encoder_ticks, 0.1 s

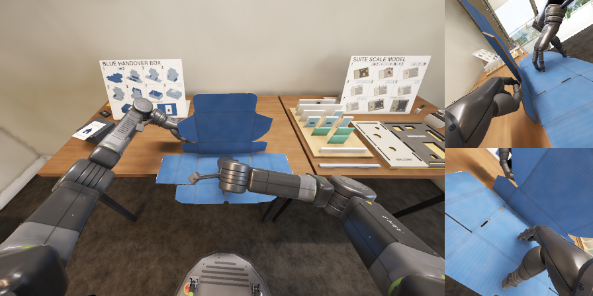R joints 62 18 -78 117 23 -96 76, 418 24 816, 2 1 -100, 99 15 3, 95, tips 16 -12 123, 21 94 127, 4 103 126, -13 107 122, -28 104 102. L joints 64 30 -41 53 105 -89 -72, 566 188 851, -11 -32 -94, -10 95 -31, 0, tips 33 -78 94, 28 -104 124, 6 -40 64, -10 -37 59, -22 -37 55. Torso joints 240. Base. Head 4 43. Camera 117 7 1326, 67 5 -74, 6 -100 0
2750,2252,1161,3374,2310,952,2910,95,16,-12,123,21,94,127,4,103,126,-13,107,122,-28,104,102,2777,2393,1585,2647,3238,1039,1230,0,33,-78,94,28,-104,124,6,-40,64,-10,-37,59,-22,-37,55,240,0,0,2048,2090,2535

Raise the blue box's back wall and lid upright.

2742,2251,1166,3351,2347,958,2898,80,16,-11,123,21,95,127,4,93,129,-13,107,122,-28,104,102,2774,2405,1592,2640,3236,1044,1229,0,33,-78,95,29,-110,121,6,-40,64,-10,-37,59,-22,-37,55,239,0,0,2048,2090,2535
